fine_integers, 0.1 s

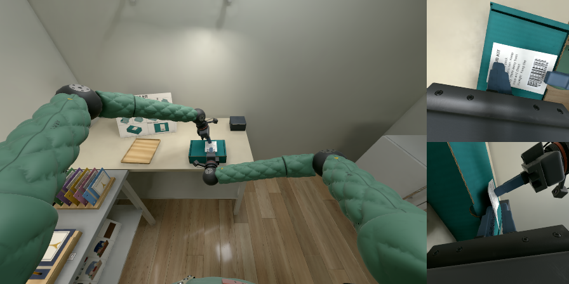R 779 14 891, 99 1 -14, 14 1 99, 14. L 870 24 885, 1 -31 -95, -100 -1 -1, 0. Base. Head 0 42. Camera 150 0 1544, 74 0 -68, 0 -100 0
77868,1405,89137,13024,13267,11455,1403,87011,2403,88500,20667,-20434,3333,0,0,0,0,-5,7341

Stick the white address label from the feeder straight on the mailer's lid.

76779,1420,89200,13022,13266,11453,1403,86992,2402,88296,20664,-20433,3313,0,0,-1,-2,16,7342
